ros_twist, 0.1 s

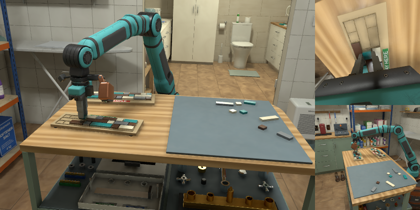R 697 -546 48, 0 0 -100, -90 44 0, 24. Camera 1755 -537 492, -90 25 -37, 26 97 2

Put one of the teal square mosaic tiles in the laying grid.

twist: {linear: {x: 0.000, y: -0.001, z: -0.038}, angular: {x: 0.00, y: 0.00, z: 0.00}}
gripper: {position: 0.000}
